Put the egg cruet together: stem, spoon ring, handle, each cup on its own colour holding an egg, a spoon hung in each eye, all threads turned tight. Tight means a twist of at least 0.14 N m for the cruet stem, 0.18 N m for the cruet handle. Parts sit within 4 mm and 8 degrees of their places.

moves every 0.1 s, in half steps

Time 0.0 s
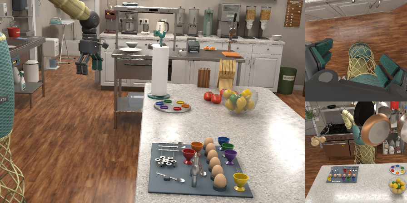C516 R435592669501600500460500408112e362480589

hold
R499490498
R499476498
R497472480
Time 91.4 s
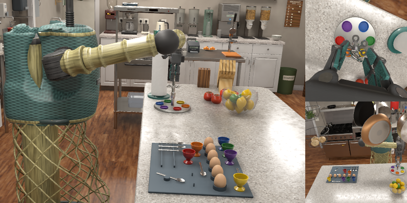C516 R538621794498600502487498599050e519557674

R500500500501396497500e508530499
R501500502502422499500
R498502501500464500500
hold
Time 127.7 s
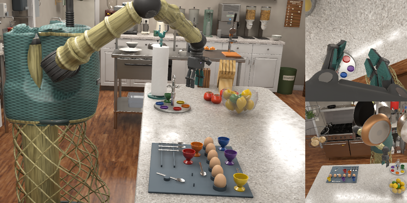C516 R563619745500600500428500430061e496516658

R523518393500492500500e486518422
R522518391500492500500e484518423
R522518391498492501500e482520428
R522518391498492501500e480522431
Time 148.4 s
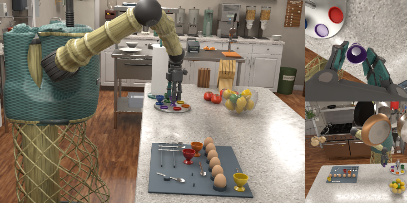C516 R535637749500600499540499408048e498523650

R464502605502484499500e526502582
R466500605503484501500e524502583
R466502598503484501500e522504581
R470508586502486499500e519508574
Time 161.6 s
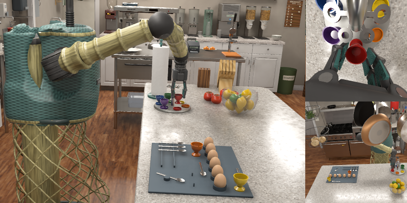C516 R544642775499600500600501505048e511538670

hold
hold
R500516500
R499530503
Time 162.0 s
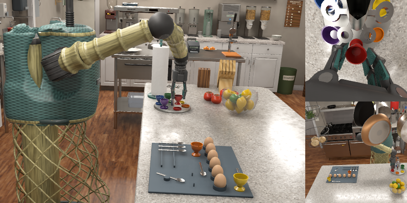C516 R544644775499600500600501505048e511538670

R499538503e509518508
R500536500499500498500e510520503
R499526498e507514502
R500512500
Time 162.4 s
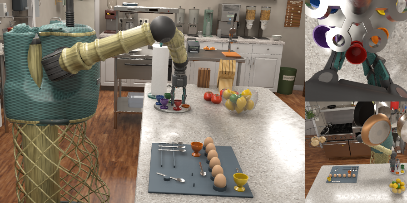C516 R544651775500600500600500505048e513542671

hold
hold
hold
R498500501500500500510
R498500501500500500509
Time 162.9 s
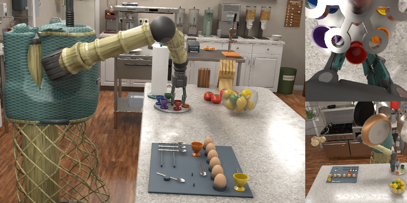C516 R544651775500600500600500505049e513542671

hold
R500500500
hold
hold
R501482496500498500500
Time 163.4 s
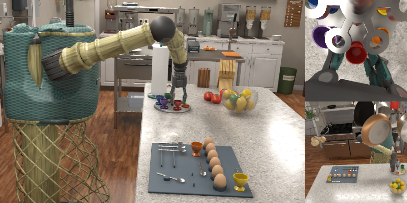C516 R544651775500600500600500505058e513542671

R501466489
R502468461500492500500
R503478429500486500500e482494428
R507488404500480500500e478504406
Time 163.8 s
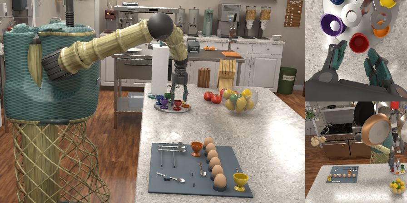C516 R545645767501600500599500511058e510539663

R507492390501478502500e472504400
R507494390501476502500e468504399
R507494392500476500500e464508400
R506496388500478500500e461510404
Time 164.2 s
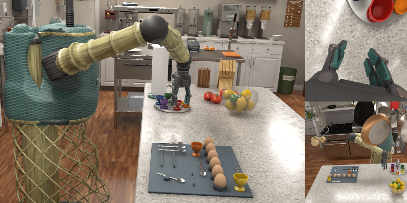C516 R546643743500600501596500528058e504540640

R505496386498478501503e455508406
R508494387498476501500e452510411
R507492390498476501500e451516413
R507492390500478500500e449516418
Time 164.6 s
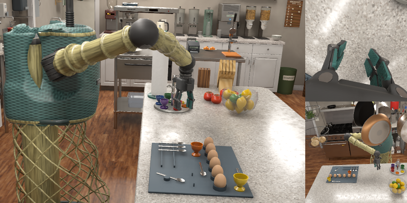C516 R548642719500600501589500545061e493543620

R506494388500478500500e446516421
R506494388498476501500e442514425
R509494389498476501500e442516429
R507494392500478500500e441518433
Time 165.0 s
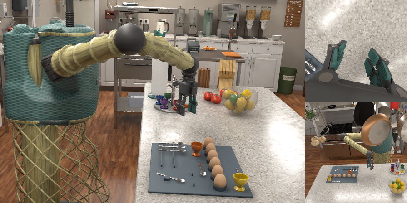C516 R549641697500600501582500558061e480547603

R507494390500478500500e437518435
R507494390497478499500e440518442
R509494389497476499506e441520446
R509494391498476501500e443522450
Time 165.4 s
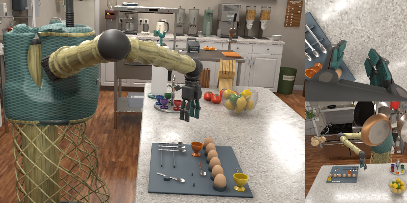C516 R551640669500600501568499573061e467551589

R507494392498478501500e445520456
R508494387500478500500e443520458
R507492390500478500500e447522461
R507494390498478501500e450520466
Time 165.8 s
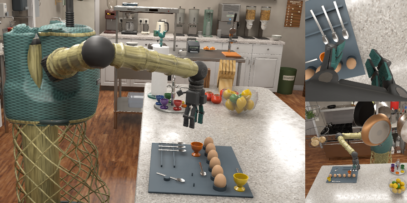C516 R552639645500600501555499583067e454556579

R507494392497478499500e454518471
R507496398497478499500e460516476
R506500413498482501500e470518481
R505514446498488501500e486514490
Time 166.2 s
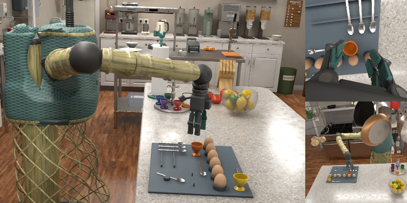C516 R553638623500600501541499591067e446561574

R502526476
R501520496
hold
hold
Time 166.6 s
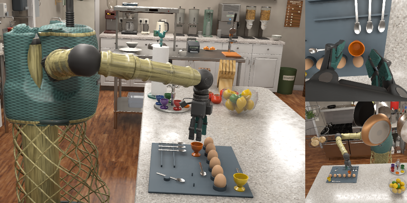C516 R554642619500600500539500592067e445562573

R501498502
hold
hold
R499498503
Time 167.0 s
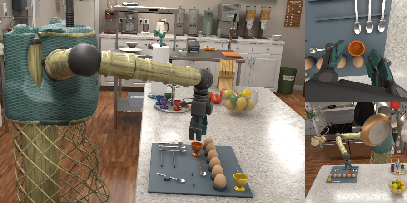C516 R554642619500600500539500592067e445562573

R499498504
hold
hold
hold
R501510502
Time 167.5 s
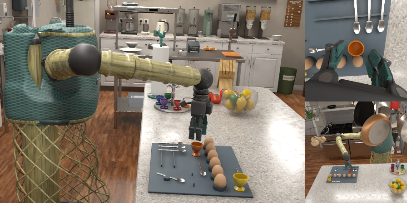C516 R554642620500600500539500592067e446562574

R501524502
R501540502
R500546500
R498538501
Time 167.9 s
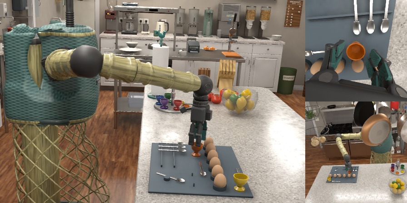C516 R554650620500600500539500592067e447564574

R499524503
R499512503
hold
hold
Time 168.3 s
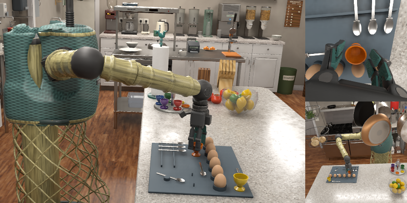C516 R554653620500600500539500592067e448565574

R500498500502500499476
hold
hold
hold
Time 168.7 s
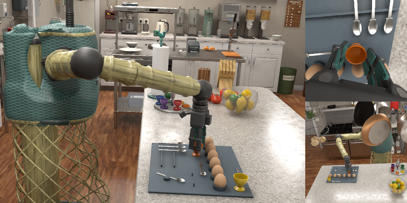C516 R554653620500600501539499592049e447565574

hold
hold
R499482504498500501490e497500499
R500468513
R505466540
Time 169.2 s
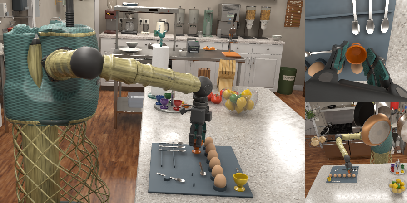C516 R554649621500600500539500592048e447564574

R508476571500500500500
R511486594e543482526
R513490606e553486532
R514492607500502500500e557484537
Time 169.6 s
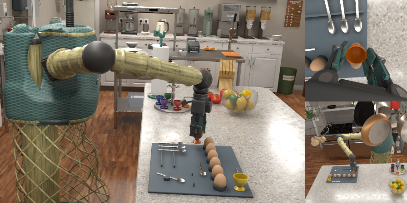C516 R557646642500600500539500592048e456560579

R512494610e559482541
R512494610e560480545
R512492610502502499500e559480548
R512492610e560482551
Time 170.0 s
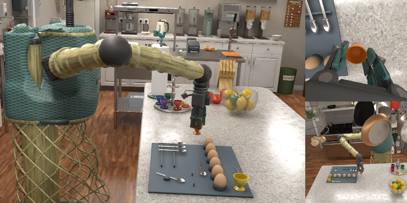C516 R560645665500600500541500591048e469556589

R512492608e561486555
R514492607e561486560
R514494609e559488562
R512494610500502500500e559488567
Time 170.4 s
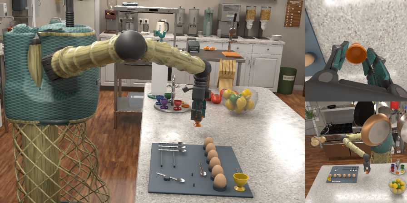C516 R563643689500600500541500591048e483552602

R512492608e557490567
R514492609502502499500e554488570
R514492607e552492573
R512494608e549492576
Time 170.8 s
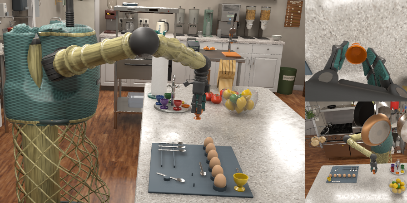C516 R565642712500600500542500591048e495550618

R514492607e549494581
R512492610500502500500e547496583
R512494610e544498584
R514496607e540500586
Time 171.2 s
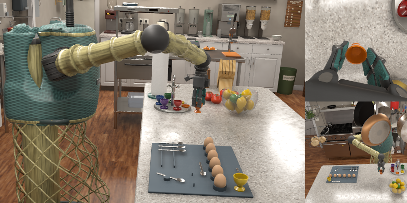C516 R568641736499600500543501590048e505549637

R513492606501502497500e535500585
R509492607e532500586
R503492609e529500590
R493492608e525502586
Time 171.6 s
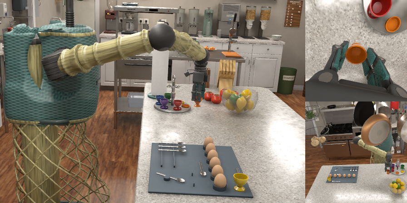C516 R570639759500600500544500590048e513549656

R482492608500502500500e520498582
R467494600e514494578
R455494598e508490571
R452498588e505492564
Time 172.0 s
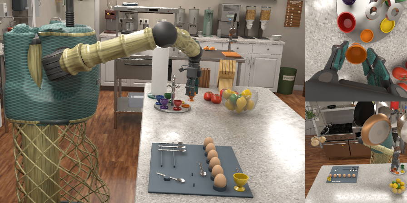C516 R562638781500600500545500589048e516548674

R458502576e504496556
R474514547502502499500e506506536
R486524522
R495520504
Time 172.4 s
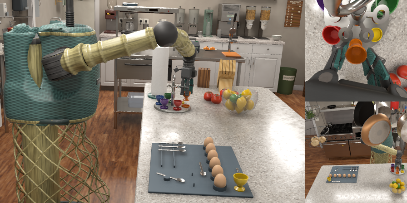C516 R557642790500600500546500589048e517549682

hold
hold
hold
hold
hold
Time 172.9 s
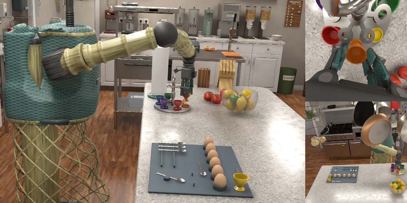C516 R557642790500600500546500589048e517549682

hold
R499500498
hold
hold
hold
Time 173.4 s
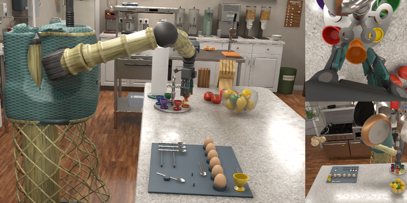C516 R557642790500600500546500589048e517549682

R501514502
R501530502
R498538501
R498534501e506518504
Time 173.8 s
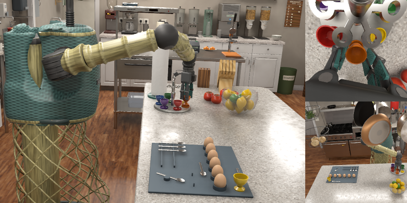C516 R557648790500600500546500589048e518551683

R498524501e505518502
R500512500
R500504500
hold
hold
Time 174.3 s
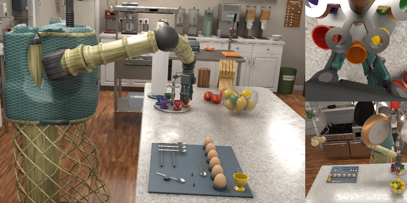C516 R557651790500600500546500589048e519554683

hold
hold
R500500500500500500510
R500500500500500500509
hold
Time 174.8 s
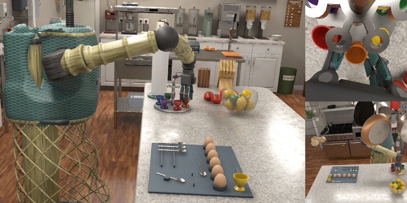C516 R557651790500600500546500589058e519554683

hold
hold
hold
R501482496
R502468487
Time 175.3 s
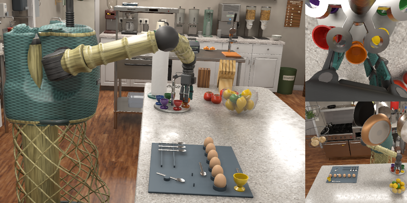C516 R557651790500600500546500589057e518553683

R505468458
R507478428e491488436
R509488404e488494415
R512496392e483496408
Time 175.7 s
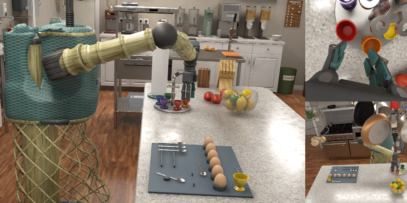C516 R559645776501600501546499589057e516549670

R513496390e478492410
R513496390498502501500e475496409
R511494390e472498412
R512496388e468496414
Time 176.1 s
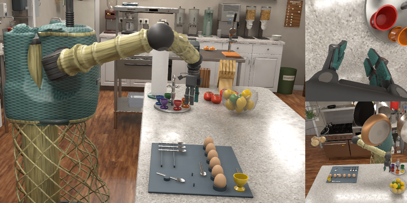C516 R562644752501600500546499589057e510548650

R514496387e467500416
R515496389e465504417
R511498390e463502422
R511496390e459502423
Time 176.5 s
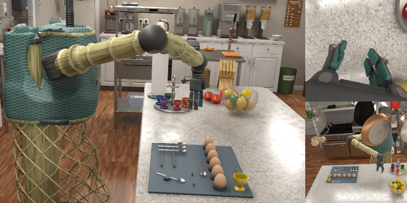C516 R564643727500600500546500589057e502549631

R513494390500502500500e458506426
R513496390500502500503e457506430
R513496390e456506435
R513496390e455508437
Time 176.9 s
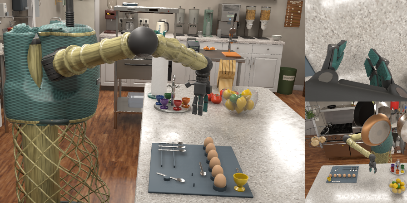C516 R567642703500600501547499588060e493550615

R513496390498502501500e454510440
R513496390e456510445
R513496390e455508448
R514496392e455512450
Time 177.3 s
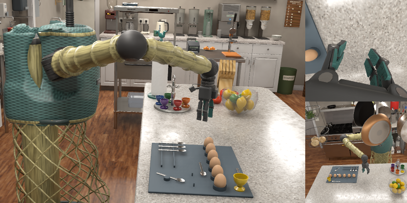C516 R570642678500600500548500588060e483552602

R512496392e457514454
R512496388e458512457
R513496390e462512462
R513496390e462514464
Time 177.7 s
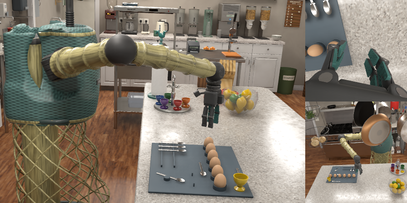C516 R573641654500600500548500588060e473555593

R514496392498502501500e466514469
R514496392e469514472
R513496390e470512474
R512496392e473512477
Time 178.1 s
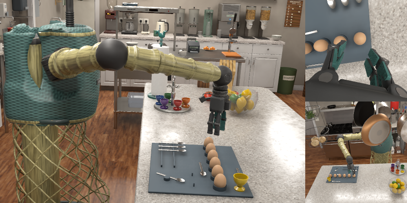C516 R576640630500600500548500587060e466559586

R514496392e475510481
R515494389499502498506e482512485
R514494392e485512486
R513494390e492514490
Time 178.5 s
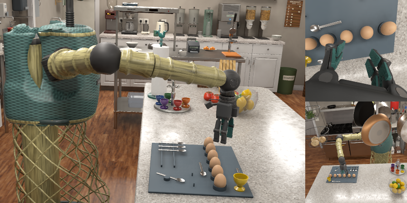C516 R578639606500600501549499587067e462562582

R513496390e496514493
R514496392e501512497
R513496390e506512500
R512494392e514512504
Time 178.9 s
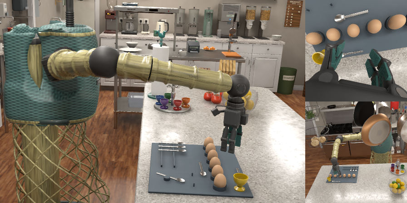C516 R581639581500600501549499587066e462565582

R513494390497502499500e517514507
R514496392e525520511
R514498400e533520516
R513502413e534522518
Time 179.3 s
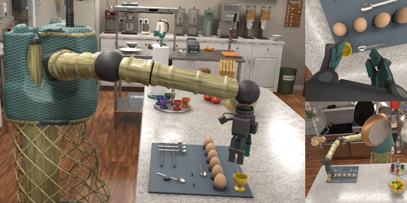C516 R584638557500600501550499587066e467569584

R508514444
R504524475
R502518495
hold
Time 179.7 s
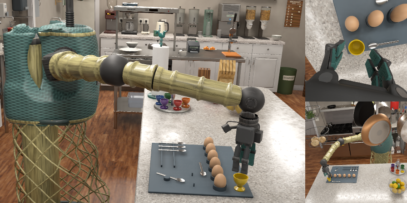C516 R585642549500600501550499587066e471572586

hold
hold
hold
hold
R499498504
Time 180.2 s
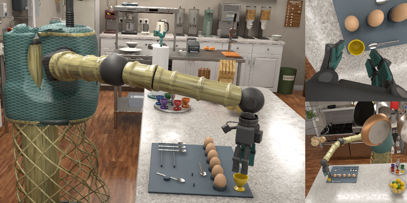C516 R585642549501600500550500587066e471572586

R500496506
R499496504
hold
hold
R496524501
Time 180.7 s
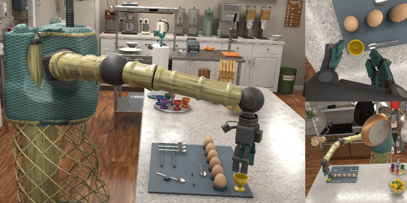C516 R585642550501600500550500587066e471572586

R494546502
R496552501501502502500
R499540503
R499522503
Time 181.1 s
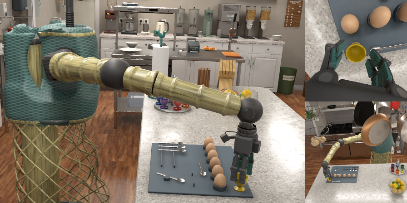C516 R584652550499600501551500586066e471576586

R499506503
hold
R501498502497500499476
hold
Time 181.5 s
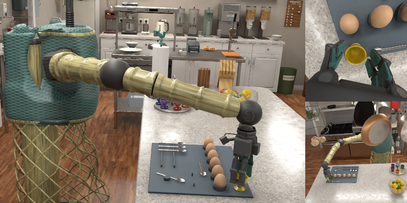C516 R584653550500600500551500586066e471576586

R498496501500500500500
hold
hold
hold
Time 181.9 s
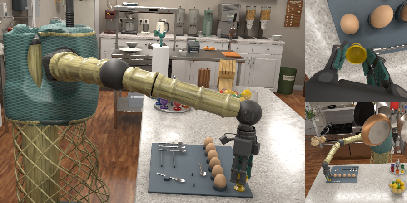C516 R584653549500600500551500586048e471576585

R501498502500500500492
hold
hold
R499498503
